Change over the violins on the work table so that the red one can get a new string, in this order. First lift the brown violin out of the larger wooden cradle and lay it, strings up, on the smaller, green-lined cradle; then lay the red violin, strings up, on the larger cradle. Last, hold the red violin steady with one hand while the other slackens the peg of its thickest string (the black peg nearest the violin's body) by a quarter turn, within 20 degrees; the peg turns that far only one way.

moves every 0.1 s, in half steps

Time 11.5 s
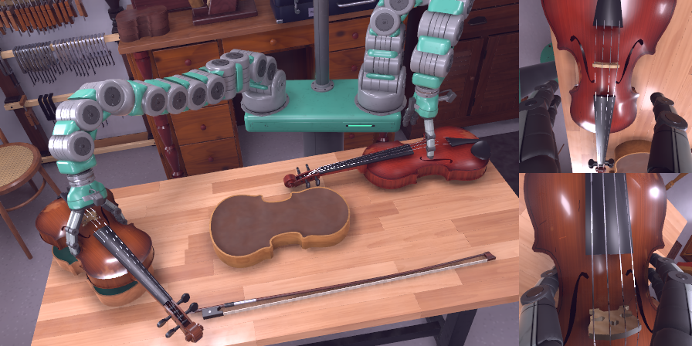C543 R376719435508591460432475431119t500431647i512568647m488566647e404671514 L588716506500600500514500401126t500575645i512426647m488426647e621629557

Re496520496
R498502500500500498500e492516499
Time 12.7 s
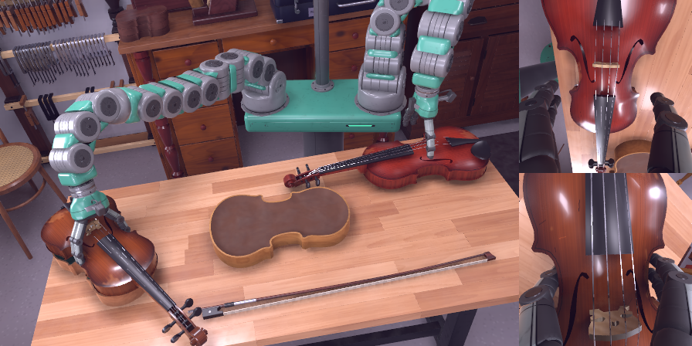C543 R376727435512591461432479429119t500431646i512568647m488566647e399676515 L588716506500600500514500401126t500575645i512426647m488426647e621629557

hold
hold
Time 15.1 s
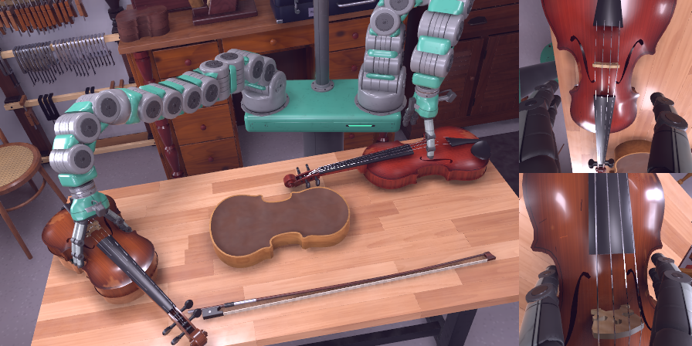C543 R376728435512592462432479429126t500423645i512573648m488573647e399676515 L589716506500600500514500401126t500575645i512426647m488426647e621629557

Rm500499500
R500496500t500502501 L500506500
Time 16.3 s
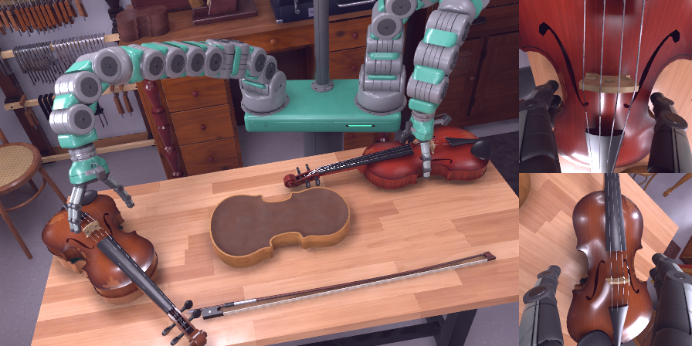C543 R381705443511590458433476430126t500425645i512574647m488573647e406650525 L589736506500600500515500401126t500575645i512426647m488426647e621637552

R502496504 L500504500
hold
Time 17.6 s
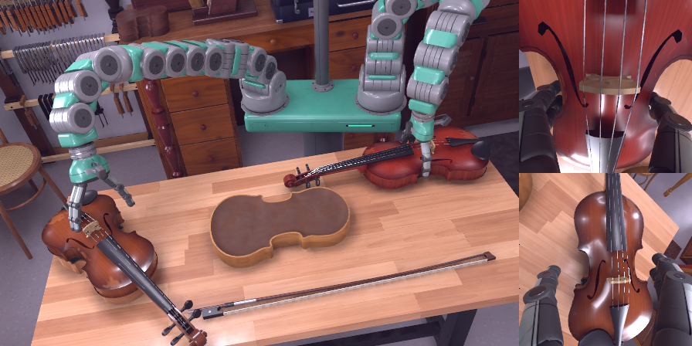C543 R381705443511590459433476430126t500425645i512574647m488573647e406650525 L589736506500600500514500401117t500567646i512434647m488433647e621637552

hold
Lt500472503i500523503m500524503
L500500500
L500492500
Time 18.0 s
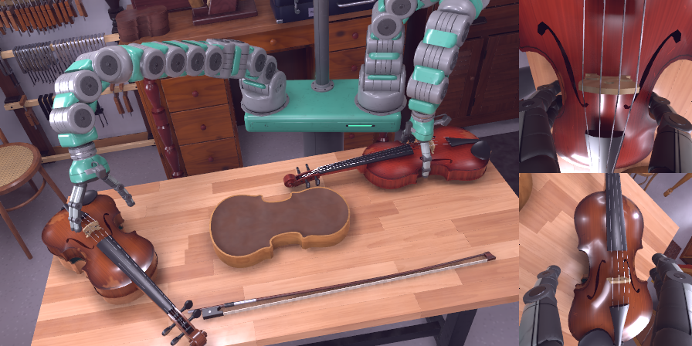C543 R381705443511590459433476430126t500425645i512574647m488573647e406650525 L589736506500600500514500401116t500567646i512434647m488433647e621637552

L500484500
L500468500
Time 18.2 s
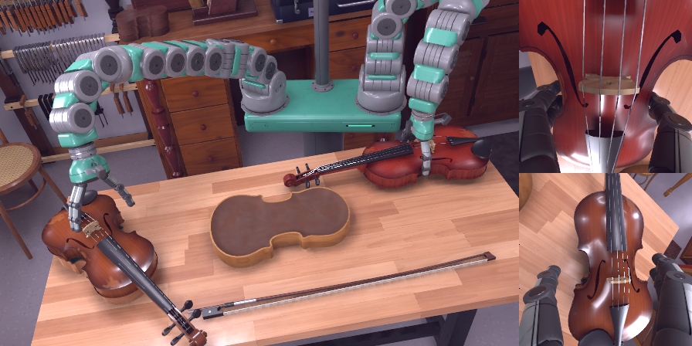C543 R381705443511590459433476430126t500425645i512574647m488573647e406650525 L589735506500600500514500401116t500567646i512434647m488433647e621636553

L500452500
L498440498500498500500
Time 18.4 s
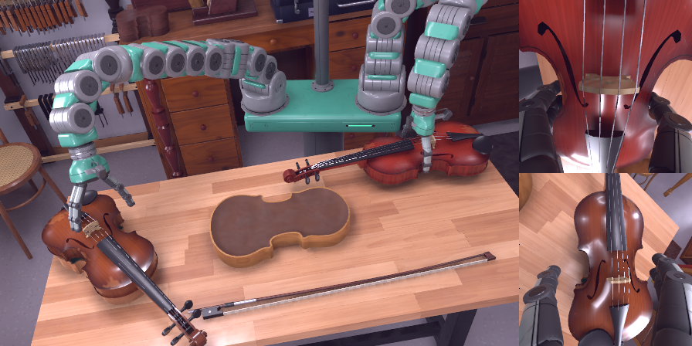C543 R381705443511590459433476430126t500425645i512574647m488573647e406650525 L589730507500600500514500401116t500567646i512434647m488433647e621634554

L496434496498496500500
L491444495500492500500
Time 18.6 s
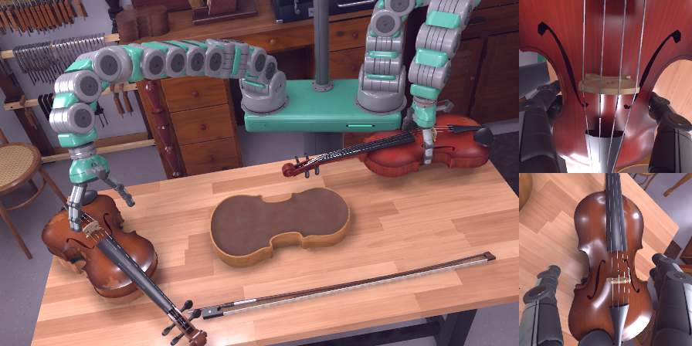C543 R381705443511590459433476430126t500425645i512574647m488573647e406650525 L588723506500600500516500401116t500567646i512434647m488433647e621631556

L483460492500484500500
L474474485500474500500
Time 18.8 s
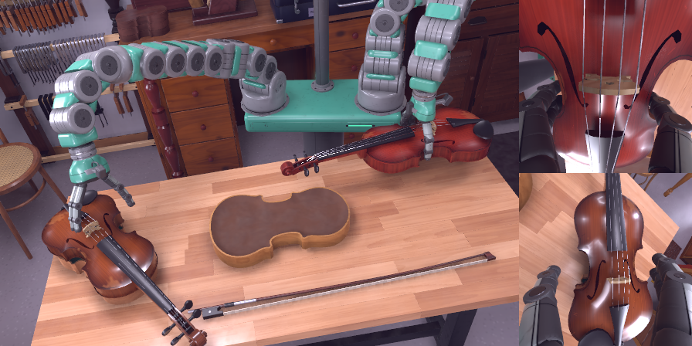C543 R381705443511590459433476430126t500425645i512574647m488573647e406650525 L586718505500600500521500402116t500567646i512434647m488433647e619628556

L466486481500468500500
L460496482500466500500
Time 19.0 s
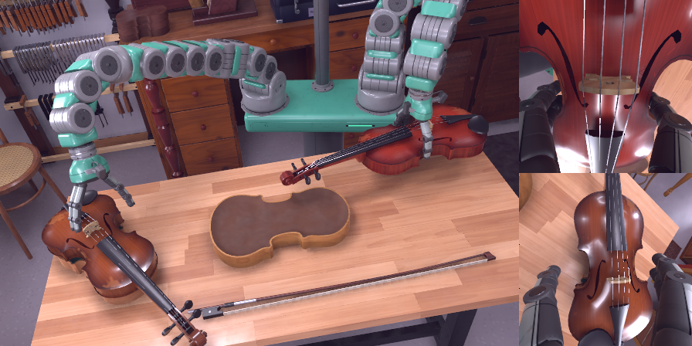C543 R381705443511590459433476430126t500425645i512574647m488573647e406649525 L583717503500600500533500406116t500567646i512434647m488433647e615626554

L460500480500464500500
L459500478500462500500
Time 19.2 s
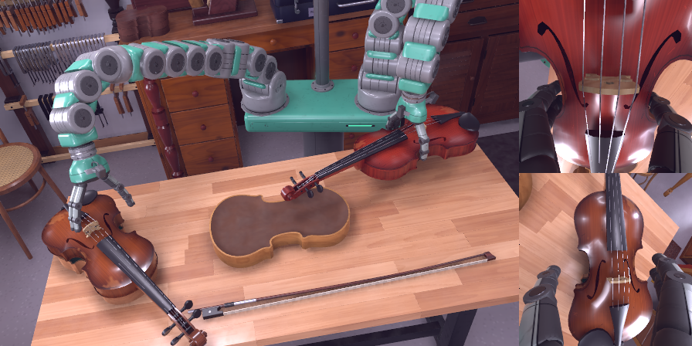C543 R381705443511590459433476430126t500425645i512574647m488573647e406649525 L578717501500600500546500411116t500567646i512434647m488433647e610625551

L460498480500462500500
L460498480500464500500
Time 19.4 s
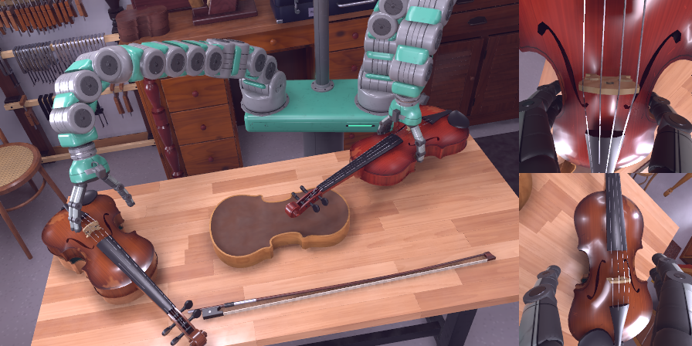C543 R381705443511590459433476430126t500425645i512574647m488573647e406649525 L574717499500600501559500419116t500567646i512434647m488433647e605623548

L461498478498464500500
L459498478498462502500
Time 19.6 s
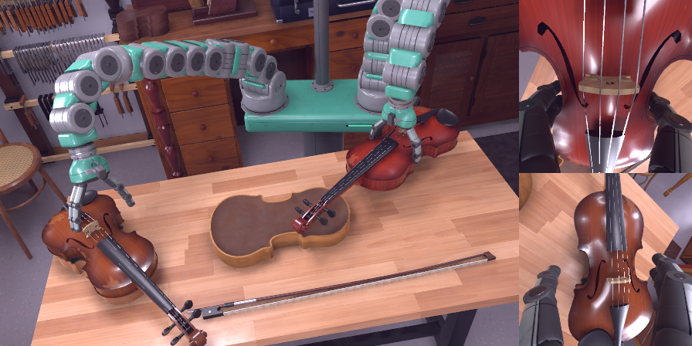C543 R381705443511590459433476430126t500425645i512574647m488573647e406649525 L569717496501600500569500428116t500567646i512434647m488433647e600622545

L460496480498462502500
L460498480500464500500
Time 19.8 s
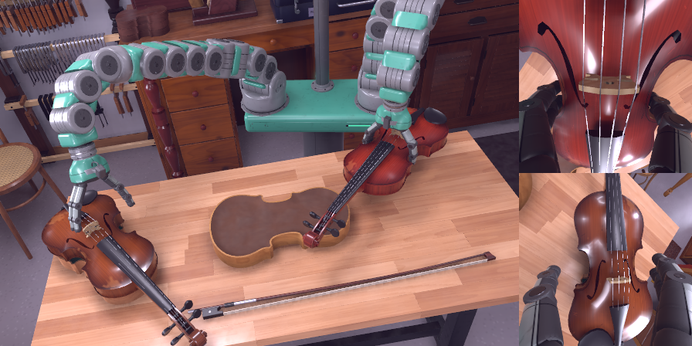C543 R381705443511590459433476430126t500425645i512574647m488573647e406649525 L565717494500600500579500439116t500567646i512434647m488433647e595621543

L460498480500464500500
L460500480500464500500
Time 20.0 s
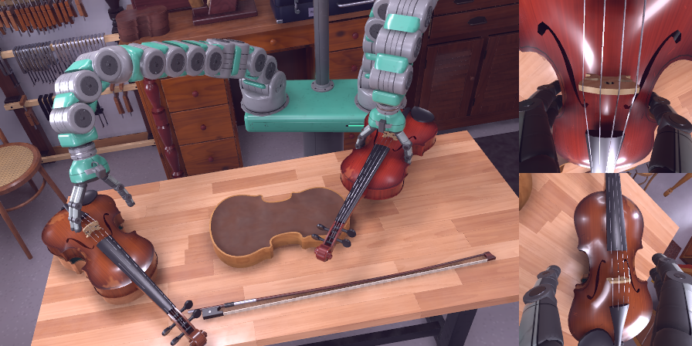C543 R381705443511590459433476430126t500425645i512574647m488573647e406649525 L560717492500600501587500451116t500567646i512434647m488433647e590621541

L459498478498464500500
L459496478498462500500
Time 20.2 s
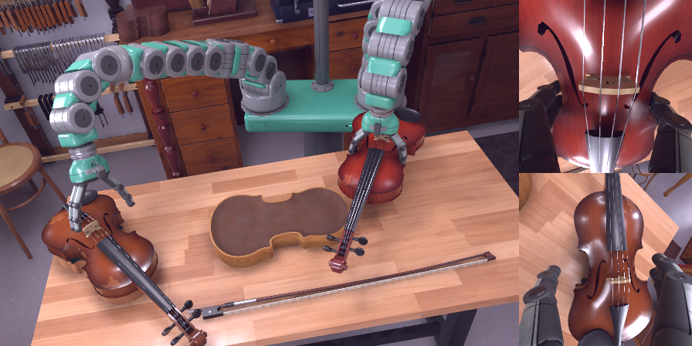C543 R381705443511590459433476430126t500425645i512574647m488573647e406649525 L556717490500600500593500464116t500567646i512434647m488433647e584620539

L461496478500462500500
L462500480500464500500
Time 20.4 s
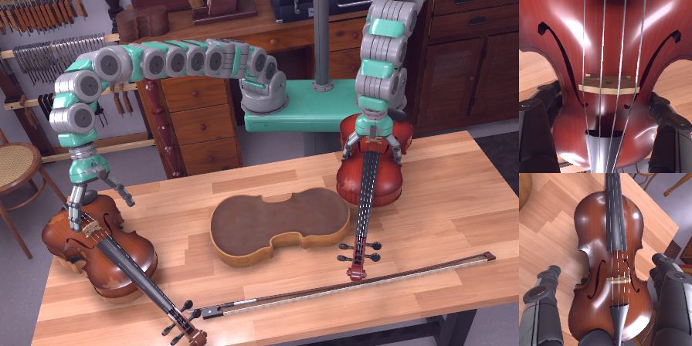C543 R381705443511590459433476430126t500425645i512574647m488573647e406649525 L551717487500600500598500478116t500567646i512434647m488433647e579620537

L460500480498464500500
L458498480498464500500
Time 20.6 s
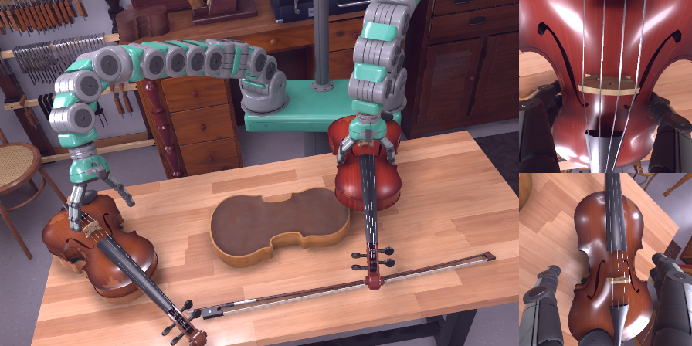C543 R381705443511590459433476430126t500425645i512574647m488573647e406649525 L547717485501600500600499492116t500567646i512434647m488433647e574620535

L460496480500464502500
L459498478500462502500
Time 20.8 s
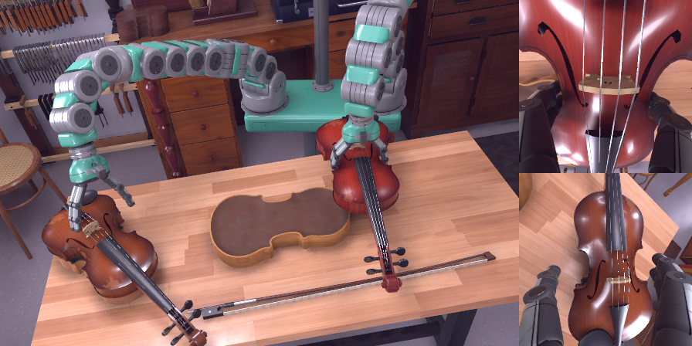C543 R381705443511590459433476430126t500425645i512574647m488573647e406649525 L542717483500600500600500506116t500567646i512434647m488433647e570621533

L459500478498462500500
L460500480498464500500
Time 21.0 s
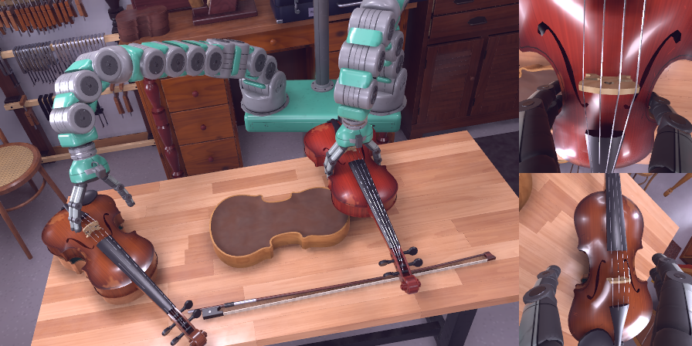C543 R381705443511590459433476430126t500425645i512574647m488573647e406649525 L538718480500600500598500521116t500567646i512434647m488433647e565621531

L460496480498464500500
L459496478500462500500
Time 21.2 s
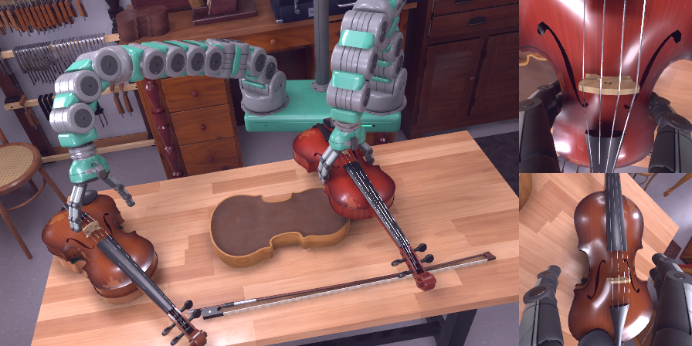C543 R381705443511590459433476430126t500425645i512574647m488573647e406649525 L533717478500600500594500534116t500567646i512434647m488433647e560622529

L459498478500462500500
L460500480500464500500
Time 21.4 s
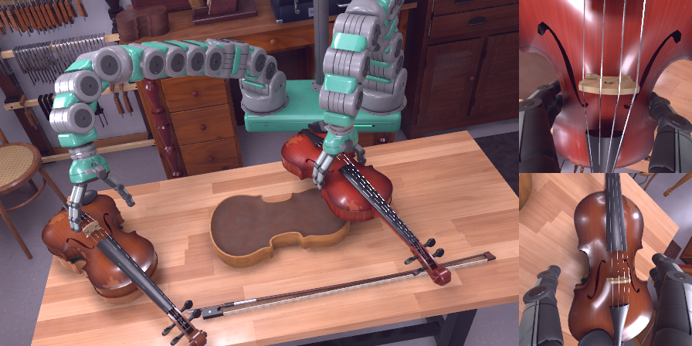C543 R381705443511590459433476430126t500425645i512574647m488573647e406649525 L529718475500600500588499548116t500567646i512434647m488433647e555623527

L460498480498464502500
L460498480498464502500
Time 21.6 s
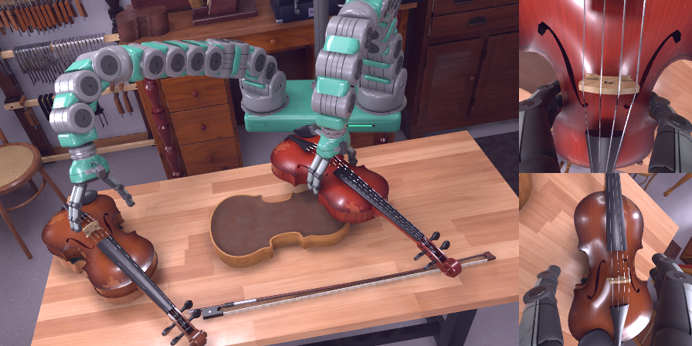C543 R381705443511590459433476430126t500425645i512574647m488573647e406649525 L524717473500600500580500560116t500567646i512434647m488433647e551624526

L462500482500464500500
L462500480500462500500
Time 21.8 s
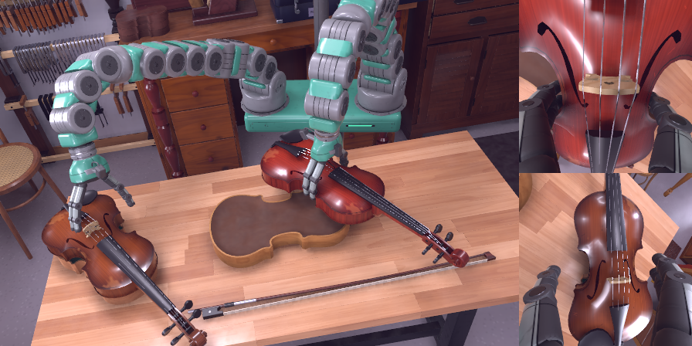C543 R381705443511590459433476430126t500425645i512574647m488573647e406649525 L520718471500600500571500571116t500567646i512434647m488433647e547626524

L459496478498462500500
L459498478500464500500
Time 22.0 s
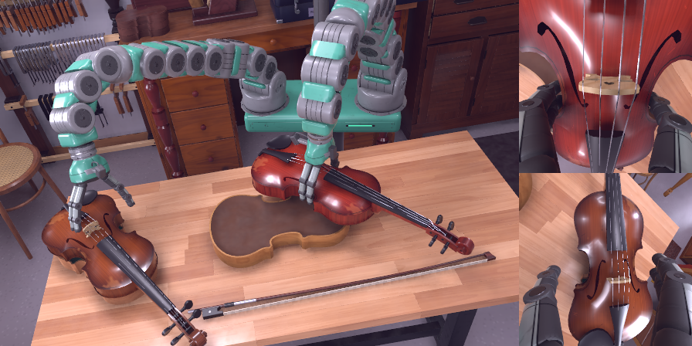C543 R381705443511590459433476430126t500425645i512574647m488573647e406649525 L516717469500600500559500580116t500567646i512434647m488433647e543628522

L460500480500464500500
L459498478498464500500
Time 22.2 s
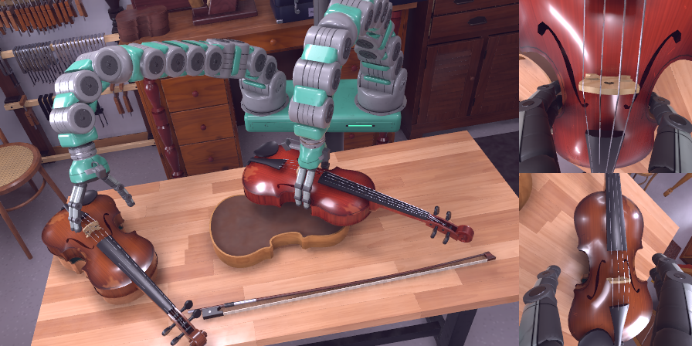C543 R381705443511590459433476430126t500425645i512574647m488573647e406649525 L511718466500600500548499588116t500567646i512434647m488433647e539630520

L460498480498464500500
L460500480500462500500
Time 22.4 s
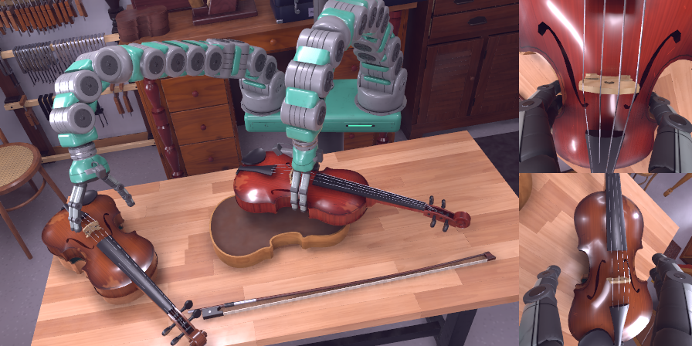C543 R381705443511590459433476430126t500425645i512574647m488573647e406649525 L507718464500600500535500594116t500567646i512434647m488433647e535632518

L459498478500462500500
L460498480500464500500
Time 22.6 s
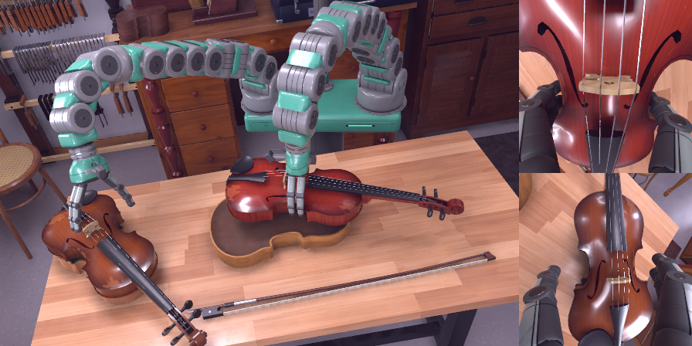C543 R381705443511590459433476430126t500425645i512574647m488573647e406649525 L502718462501600501520499598116t500567646i512434647m488433647e532635516

L459498478498464502500
L464502482498466500500
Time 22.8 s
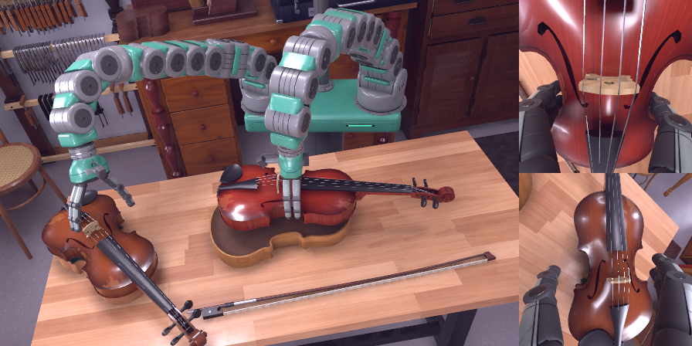C543 R381705443511590459433476430126t500425645i512574647m488573647e406649525 L498718459500600500506500600116t500567646i512434647m488433647e528638513

L468496483498470500500
L475498489500478500500
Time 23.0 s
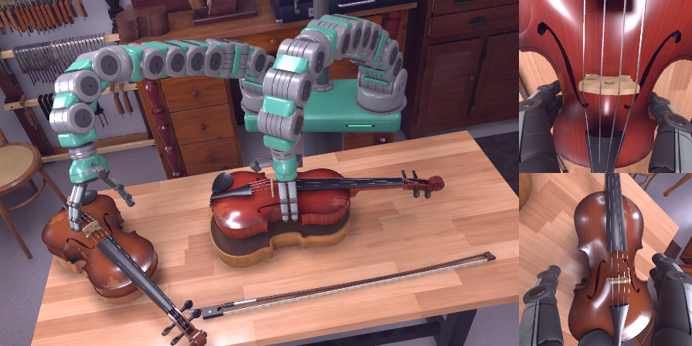C543 R381705443511590459433476430126t500425645i512574647m488573647e406649525 L494718458500600500494500600116t500567646i512434647m488433647e525641512

L485500490500484500500t500474503i500524503m500525503
L491498495
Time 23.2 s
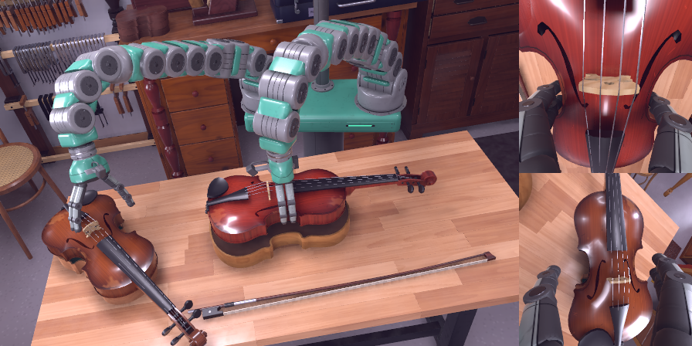C543 R381705443511590459433476430126t500425645i512574647m488573647e406649525 L492718456500600500488500599116t500567646i512434647m488433647e523643511

L498498500500498500500
hold
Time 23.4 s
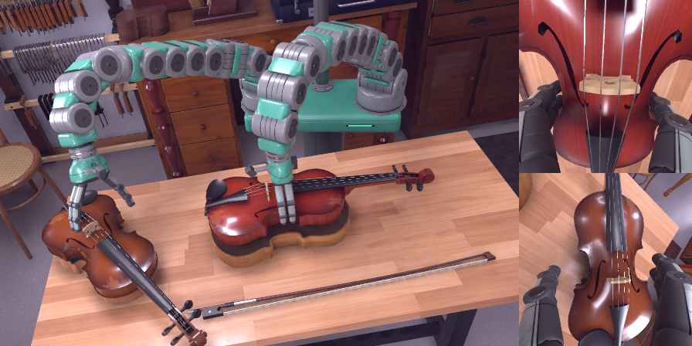C543 R381705443511590459433476430126t500425645i512574647m488573647e406649525 L492718456500600500487500599116t500567646i512434647m488433647e523643511

hold
L500498500
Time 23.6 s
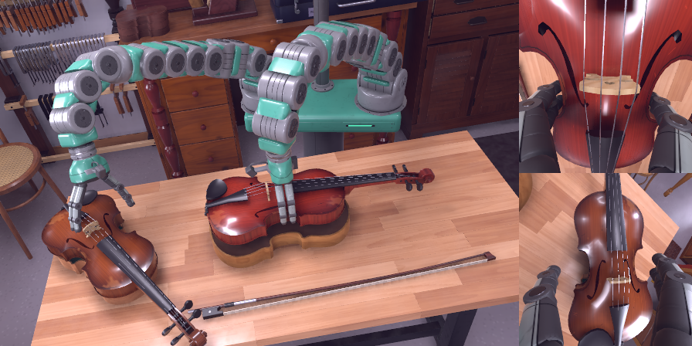C543 R381705443511590459433476430126t500425645i512574647m488573647e406650525 L492718456500600500487500599116t500567646i512434647m488434647e523643511

L500506500
L500514500
